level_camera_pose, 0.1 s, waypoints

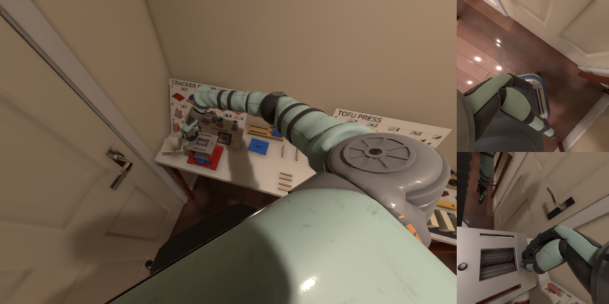R -166 566 442, 2 100 0, -87 2 -49, 19, tips 12 22 105, 18 54 105, 3 53 105. L -259 944 -20, 34 51 79, 25 -86 44, 81, tips 13 10 103, 18 -89 104, 3 -90 105. Base. Head -29 57. Camera 1561, 0 84 54, 100 0 0
R459641360502600500413502451019t500500500i500500500m500500500 L435736245534551579525414544081t500500500i500500500m500500500 B500500500 E500500

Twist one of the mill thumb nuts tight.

R459641360501600500400501493003t501511497i499493498m500497498 L436736245534551579525414545081 E500498
